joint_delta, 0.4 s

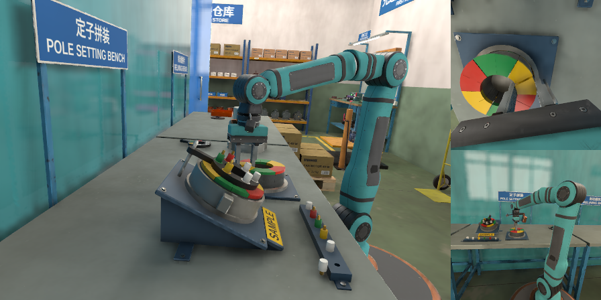R joints -47 -10 114 -1 76 104, 394 357 69, 1 0 -100, 83 55 1, 37. Base. Camera 139 1194 321, 35 -91 -23, -93 -37 6

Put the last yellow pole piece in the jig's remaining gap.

R499501504500495501489 B500500500
